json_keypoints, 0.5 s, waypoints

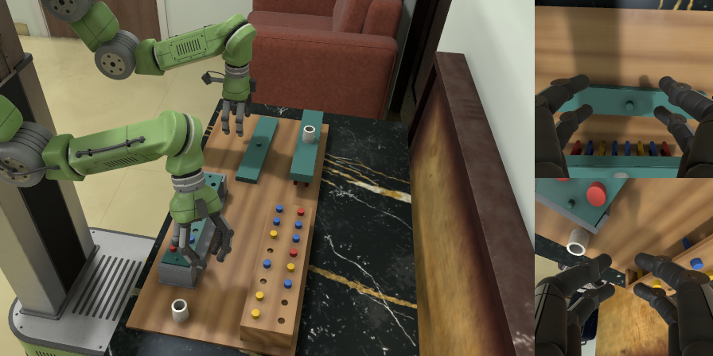R 474 -240 838, 27 -32 -91, 77 64 0, 23, tips 18 -20 146, 18 19 147, -18 18 146, -18 -18 146. L 427 223 823, 0 0 -100, 0 100 0, 71, tips 18 43 146, 18 -43 146, -18 -43 146, -18 43 146. Base. Camera 668 -793 1597, -11 72 -69, 98 18 4
{"right": {"points": [442.3, -201.5, 946.8, 458.0, -254.0, 837.9, 490.9, -226.5, 837.8], "thumb": [18.4, -19.6, 146.5], "index": [18.4, 19.3, 146.6], "middle": [-18.4, 18.3, 146.2], "ring": [-18.4, -18.4, 146.2]}, "left": {"points": [426.9, 222.8, 943.0, 426.7, 268.4, 823.1, 426.7, 177.8, 822.9], "thumb": [18.4, 43.5, 146.2], "index": [18.4, -43.1, 146.4], "middle": [-18.4, -43.4, 146.4], "ring": [-18.4, 43.2, 146.3]}, "base": [0.0, 0.0, 0.000]}

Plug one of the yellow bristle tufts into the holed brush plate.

{"right": {"points": [551.9, -281.9, 939.9, 568.1, -334.8, 831.2, 601.1, -307.1, 831.2], "thumb": [18.4, -19.8, 146.5], "index": [18.4, 18.7, 146.6], "middle": [-18.4, 20.0, 146.1], "ring": [-18.4, -18.9, 146.2]}, "left": {"points": [426.7, 222.7, 943.0, 426.5, 268.5, 823.2, 426.5, 177.6, 822.9], "thumb": [18.4, 44.3, 146.2], "index": [18.4, -43.4, 146.4], "middle": [-18.4, -44.2, 146.4], "ring": [-18.4, 43.5, 146.3]}, "base": [0.1, 0.0, 0.000]}
